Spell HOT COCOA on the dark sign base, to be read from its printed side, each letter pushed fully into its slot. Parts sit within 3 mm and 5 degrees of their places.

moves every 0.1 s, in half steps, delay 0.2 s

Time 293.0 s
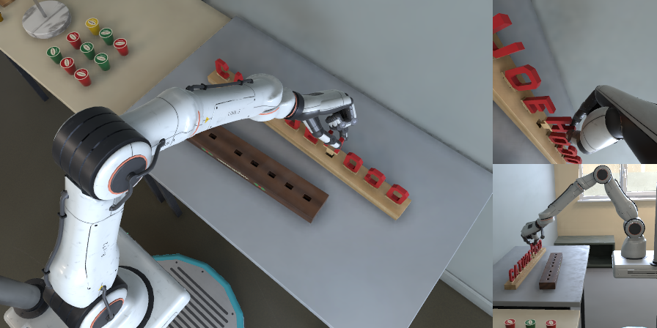C564 R560724374550577459569494573000t522553676i523581678m509562593r486559582l470559574e452614311

R499494497m500502498r500502499
R497474497
R493452495
R476434495
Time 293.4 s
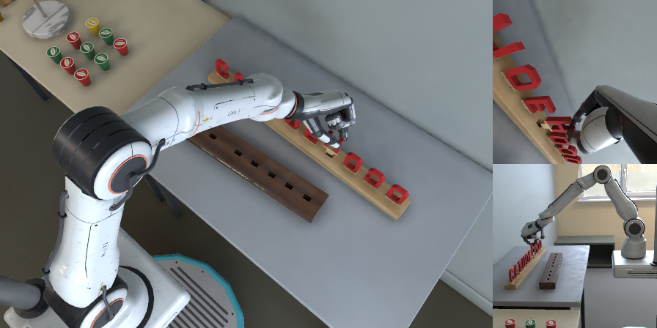C564 R559723374550577459569494573000t522553676i523581678m509564589r486560580l469559572e451613310

R456428496500498500500
R431440506
R412462517
R402482526499500502500
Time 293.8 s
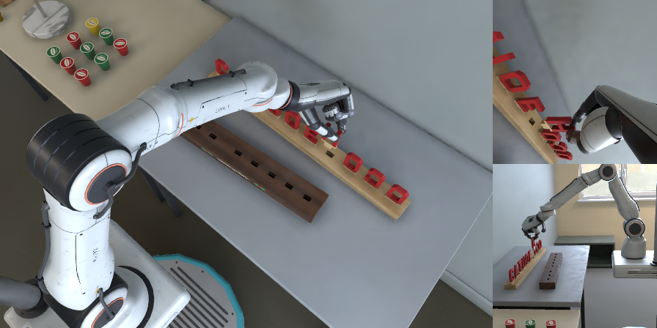C564 R555711374550577460568494573000t522553676i523581678m509564589r486560580l469559572e445609304

R400494530
R401500535500498500500
R402506537
R402510537
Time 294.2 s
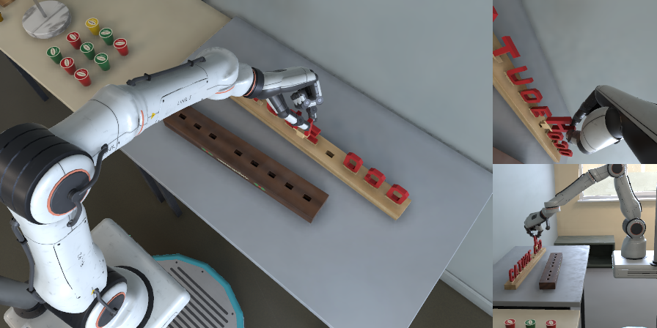C564 R534706379551577461567493574000t522553676i523581678m509564589r486560580l469559572e436606300

R404510538499498502500
R403512540
R403514540
R406516539501498503500
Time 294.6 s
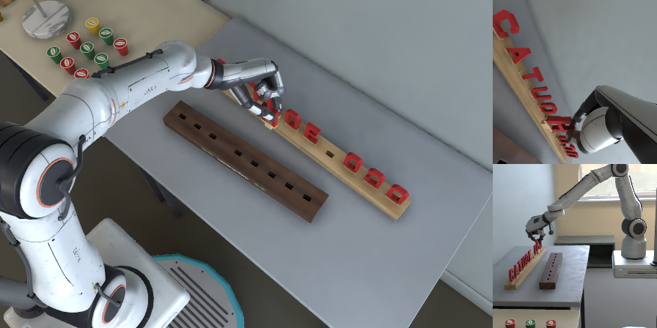C564 R514708388552576462566492575000t522553676i523581678m509564589r486560580l469559572e430606301

R403516540
R404516538
R404518538499498502500
R405518534
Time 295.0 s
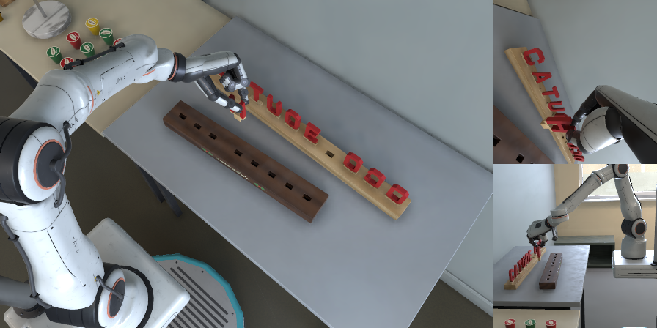C564 R493711397553577463565492576000t522553676i523581678m509564589r486560580l469559572e426607306

R404518532
R402518526501498503500
R405520519
R424522507
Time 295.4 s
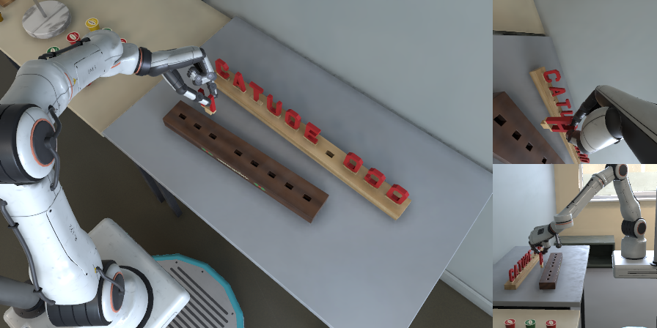C564 R472715405553577464564492577000t522553676i523581678m509564589r486560580l469559572e421610314

R448522497
R471516493
R487508495
R497502497
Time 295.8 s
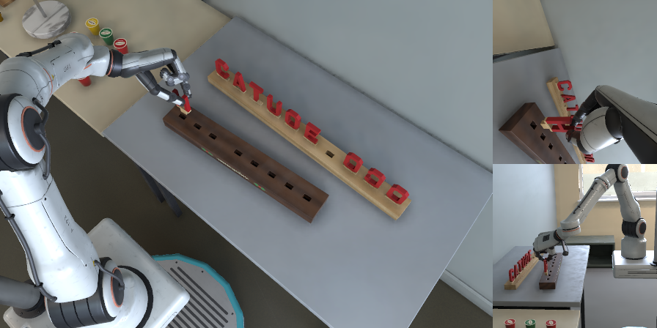C564 R455719408553577465563492577000t522553676i523581678m509564589r486560580l469559572e415612318

R499500497t503517494r499501499
hold
hold
hold
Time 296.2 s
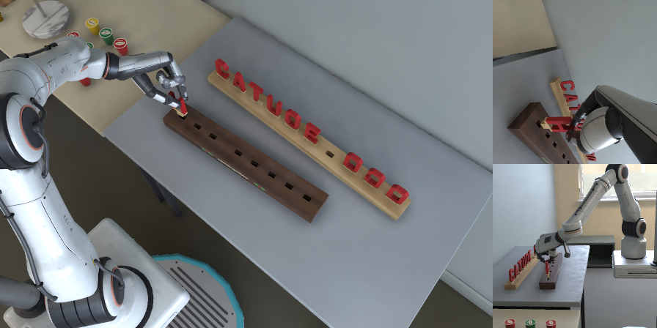C564 R453721408553577464563492577000t522553676i523581678m509564589r486561580l469559572e415612318

R503504499
R504510501499500502500
R504510500
R503508499
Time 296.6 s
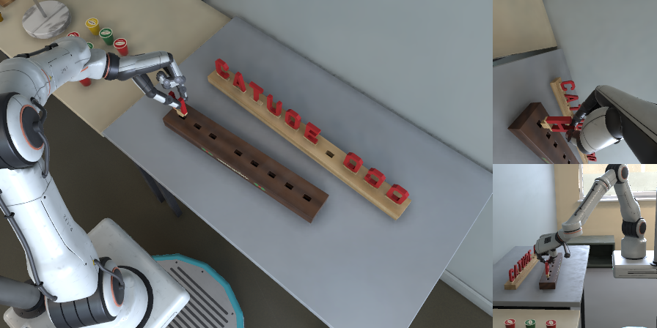C564 R453722408553577464563493577000t522553676i523581678m509564589r485561579l469559572e415612319

R501510498
R501512498
R500508496
R500504496
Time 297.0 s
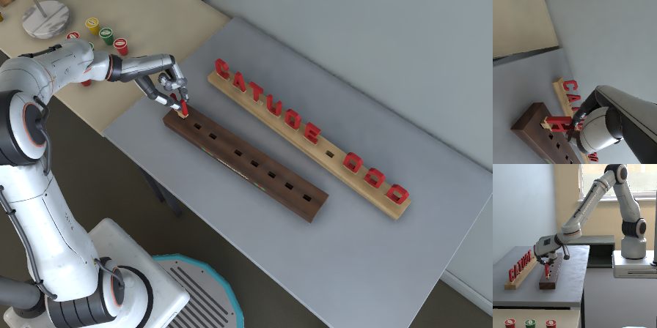C564 R454724408552577464563493577000t522553676i523581678m509564589r485561579l469559572e415613320

hold
hold
R501508498
R501516498
R499520497
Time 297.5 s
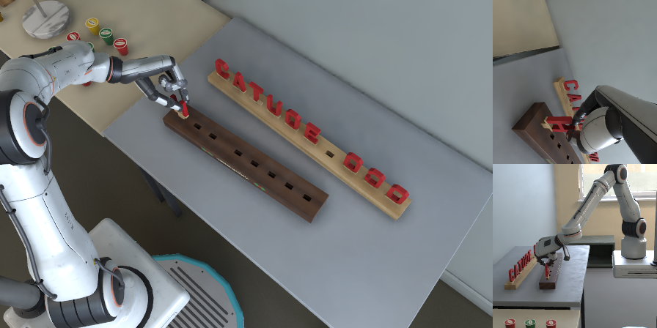C564 R454725408552577464563493577000t521554676i523581678m509564589r485561579l469559572e415614321

R501514498
R501508496
R501506496
hold
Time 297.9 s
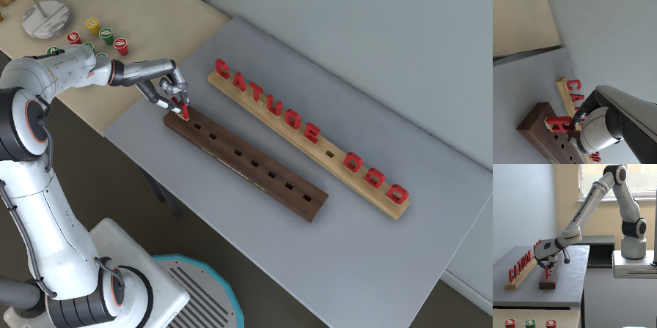C564 R453729408552577464563493577000t522554676i523581678m509564589r485561579l469559572e414615323

hold
Rt504512497i502487496
R501500498t501504499i500496499
Rt500499500i500501500l500500501
R501500496t500499500i500501500l500500501
R501498496t500499500i500502500l501500500
R501492498t501498500i500502500l501500500
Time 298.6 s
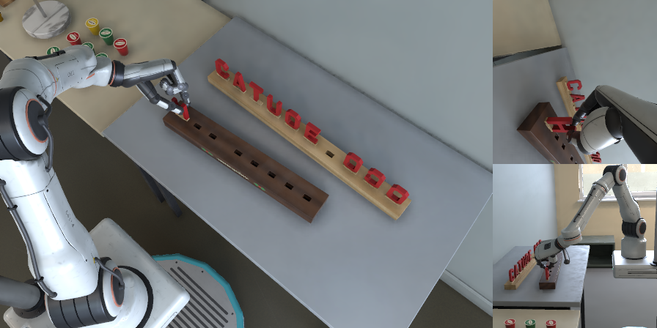C564 R453729408552577464563493577000t520552676i523582678m509564589r485561579l468559572e414615323

R501474498t500494500i499505500m500499502r500499502l501499501
R506458496t501489500i499510500m500501505r500500505l500500504
R534460494m500499507r500498505l500499505
R569470494t500494500m500498511r501495506l502496506
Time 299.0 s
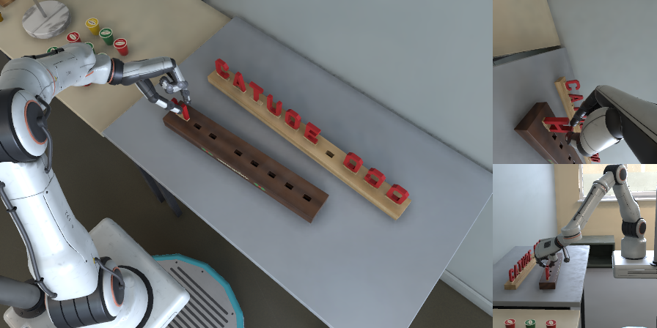C564 R454726408552577464563493577006t521548676i523586678m509564591r485560581l469559573e414614322

R591484492500502500500r501497506l501497507
R598490491i499500499m500500503r500498505l501499505
R600492491500504500500m500500503l500501504
R600494491i499500500r500500503l501500502
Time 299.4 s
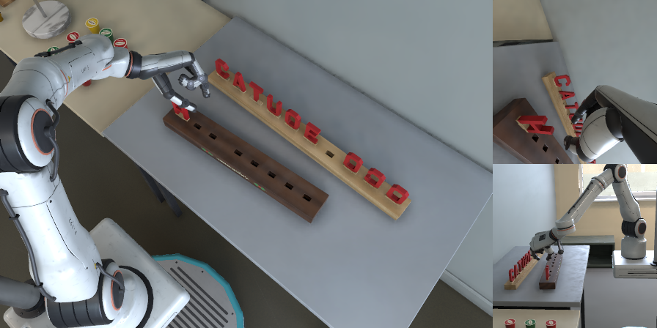C564 R469720407551578463564494577017t521540676i522594678m509562602r486556589l469555581e419612317

R600496491501502498500
R601496489501502498500m499500502r500501502
R598496491501502498500r500501502
R598498491501502498500
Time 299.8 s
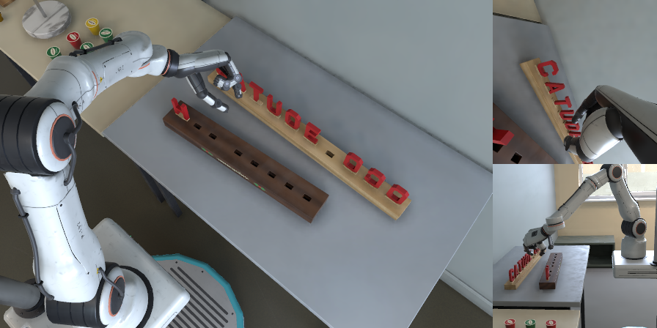C564 R491720405550577461566495575017t521540676i521595678m509562604r486556592l470556584e426611317

R600498491501502496500
R600498491501502498500
R596500490501502498500
R589502491
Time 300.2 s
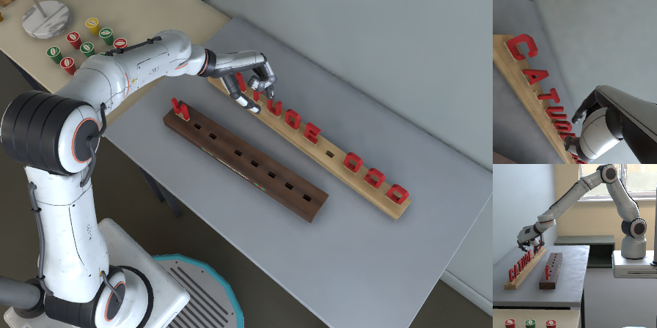C564 R513719403549577460568495573017t521540676i521595678m509562605r486557594l470556584e434613319

R565514493
R543520495
R520516497
hold
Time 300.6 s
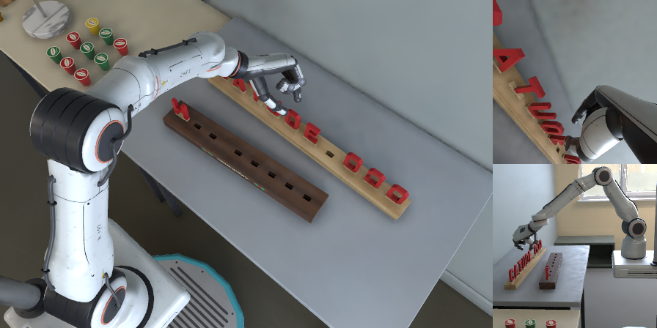C564 R529722402549577459569495573017t521540676i521595678m509562605r486557594l470556584e441616321

hold
R499498497
hold
hold
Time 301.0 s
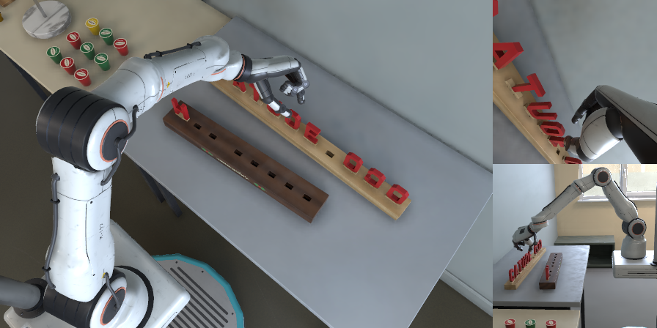C564 R531723402550577460568494573017t521540676i521595678m509562605r486557594l470556584e443617322

R500510496500502500500t500504500i500494500
R500522494
R500530496i500494500
R500528496t500503501i500494500
R499520497i500494500
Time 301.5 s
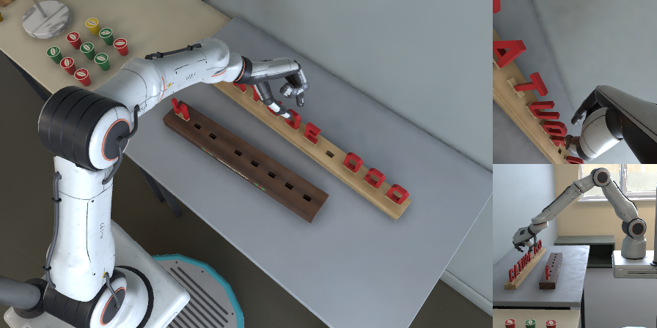C564 R531726401549577459569494572012t521542676i522590678m509562605r486557594l470556584e443618323

R499512497t500504500i501493500
Rt500506500i501493500
Rt500506500i501494500
Rt500505500i501493500
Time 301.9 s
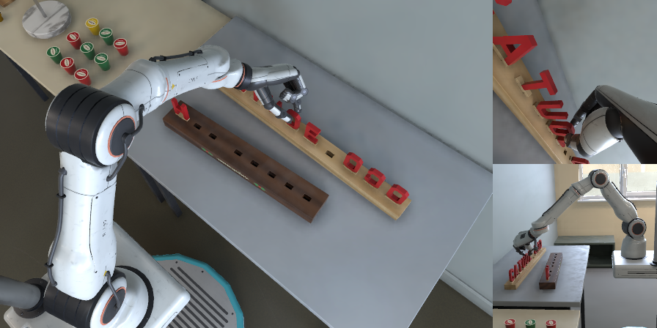C564 R531731401549577459569494572005t521546677i522583679m508562606r486557594l470556584e444619325

Rt501504498i501494498r500500499
Rt501510496i502488495m501500496r500500496l500500497
Rt502517494i503483492l501500496
Rt502520494m500500495r500500496l501501496
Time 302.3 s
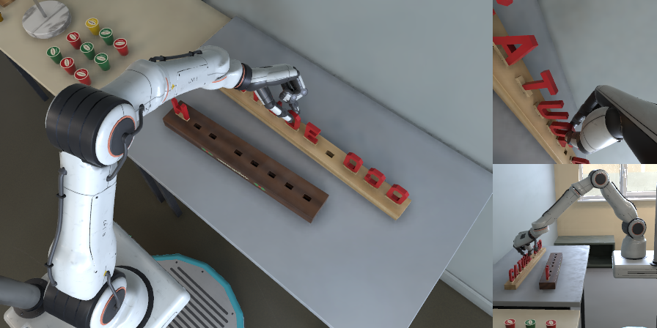C564 R531731401549577459569494572000t521549677i523578680m508562606r486557594l470556584e444619325

R501492496t502520494i503482493m500500495r500500496l501501496
R501484498r500500496
R499474497m500500496r500501496l500501497
R499468497t502518495m500500496r499501496l500501497
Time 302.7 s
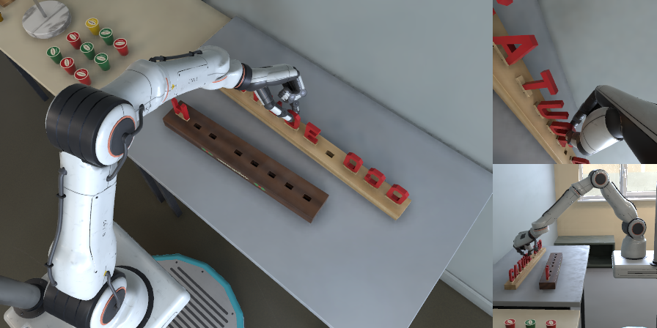C564 R531730401549577459569494572000t521551676i523578678m509562599r486557588l470557579e444619325

R501470498
R501478498m500500496r499501496l500501497
R501488498
Rm500501496r500502498l500501498
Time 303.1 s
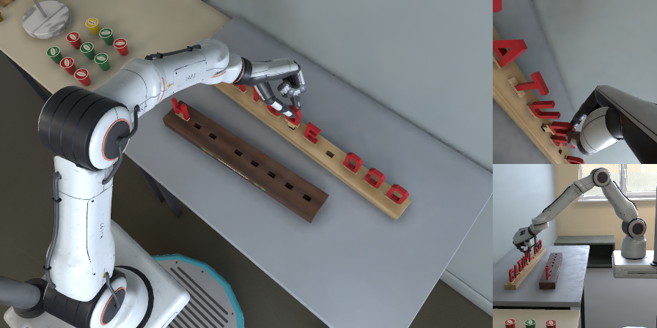C564 R531725401549577459569494572000t521551677i523578679m509562594r486558584l470558575e443617323

hold
R499498497t503518494m500501498r500502499
R495496496
R479490492
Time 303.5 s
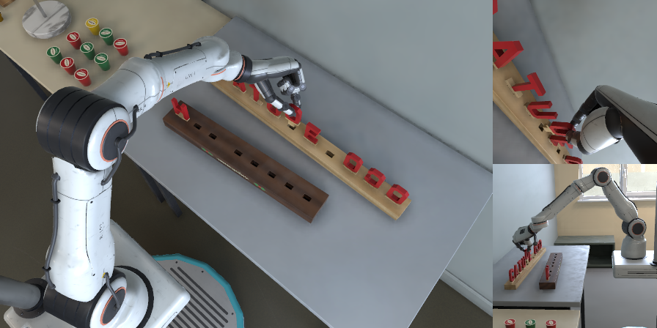C564 R531723401549577459569494572000t521551677i523578679m509563590r486559581l469559573e443617322

R457484490
R429484494
R411488498
R399490502497498501500
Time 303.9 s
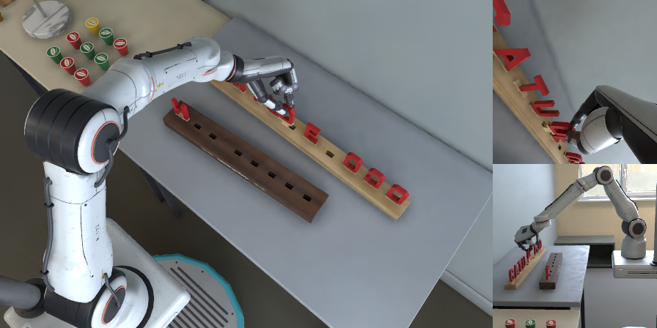C564 R525721400550577460569494573000t521551677i523578679m509564590r486560580l469559573e440615320

R393490504
R391492505
R393494506497500501500
R393494506497498503500
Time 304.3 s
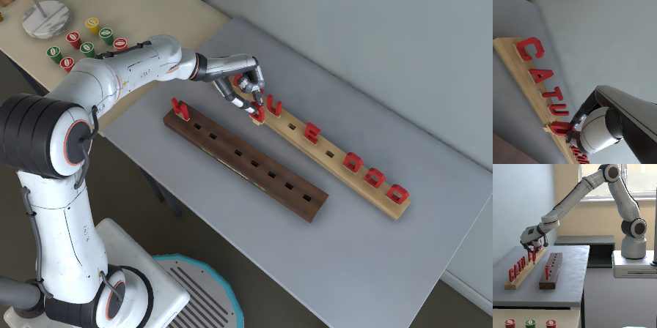C564 R502719402550577460567494574000t521551677i523578679m509564590r486560580l469559573e432612317

R393494506
R392496503
R397500499
R419506492497500503500
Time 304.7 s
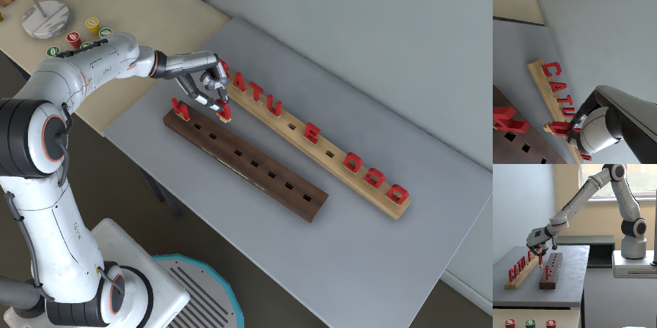C564 R479718403551576460566495575000t521551677i523578679m509564590r486560580l469559573e424611316

R444512489
R469512492
R484506496
R493502495
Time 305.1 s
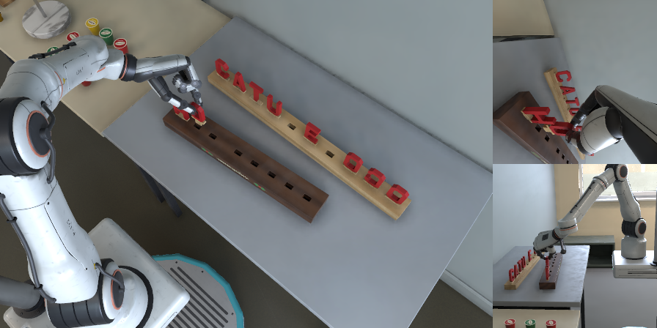C564 R463720403551576460566496575000t521551677i523578679m509564590r486560580l469559573e418611316

hold
hold
R501498498
hold
hold
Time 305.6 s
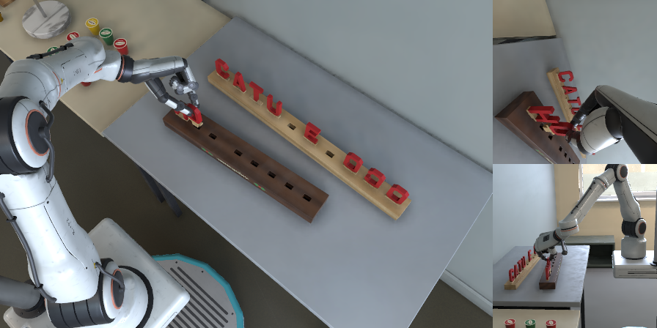C564 R462721402550576459566497575000t521551677i523578679m509564590r486560580l469559573e418611316

R503500499502498501500
R505504498
R503508497502498501500
R501508498
R501510498
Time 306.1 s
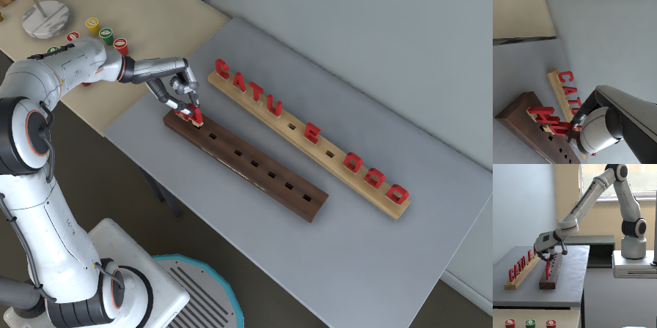C564 R462721402550577460566496575000t521551677i523578679m509564590r486560580l469559573e418611316

R501512498t504517495r499501499
R501508498
R499504497
hold
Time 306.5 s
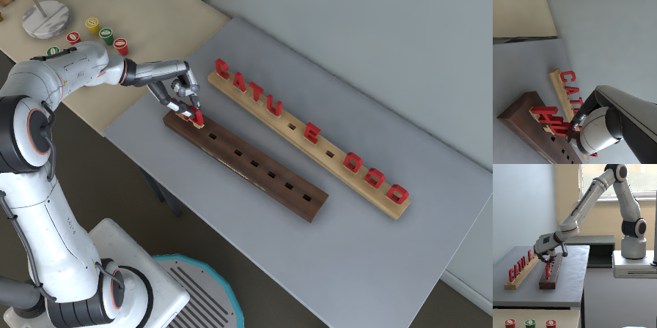C564 R462724402550577461565496576000t521551677i523578679m509564590r485561580l469559573e418612317

hold
hold
R501504498
R501510498
R501514498
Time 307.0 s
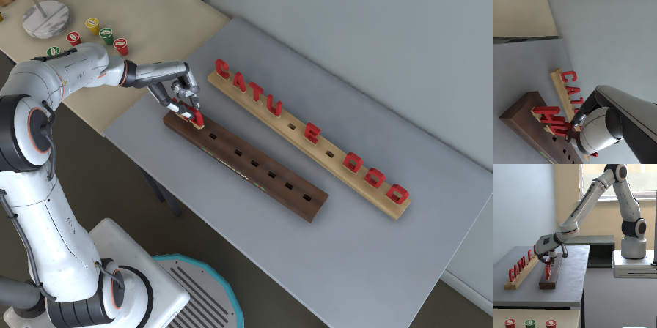C564 R462725402550577461565496576000t521551677i523578679m509564590r485561580l469559573e418612318

R501512496
R501510496
R501506498
hold
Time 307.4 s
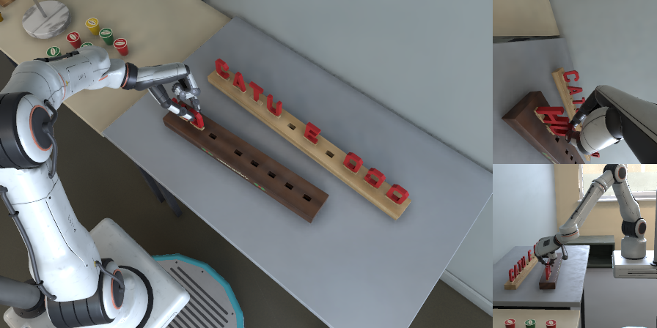C564 R462728402550577461565496576000t521551677i523578679m509564590r485561580l469559573e418613319

hold
Rt503513496i502485495
R501500496t501505499i501495499
Rt500499500i500501500
R501498496t500499500
Rt500498500i500501500
R501494498t501498500i500502500
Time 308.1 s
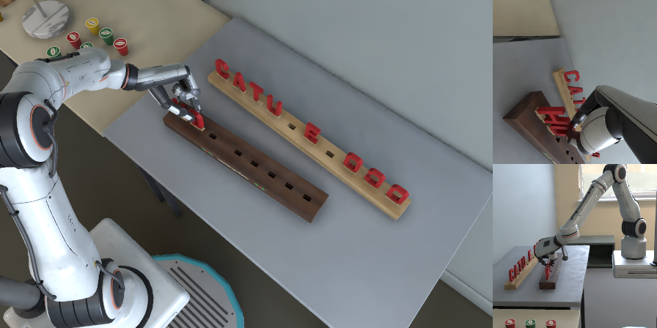C564 R462728403550577461565496576000t521550677i523579679m509564589r485561580l469559573e418613319

R501474498t501495499i499507499m500499503r500499502l500499502
R508454501t501490500i498515500m500500503r500498506l500500504
R537456516t500491500i498512500m500499509r500498505l501497507
R568472535500502500500t500496500i499507500m500499506r500498509l501499504
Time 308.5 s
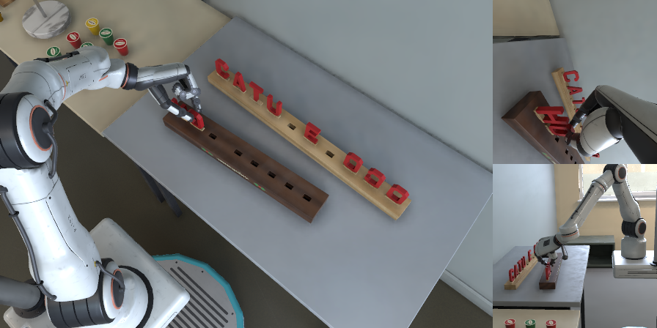C564 R462726402550577461565496576005t521547677i523582679m509563590r485560580l469559573e418612318

R586488544501504498500l502497505
R593494547m500500503r500499506l501498504
R595496549501502498500l501499504
R595498549503502497500m499500503r500500502
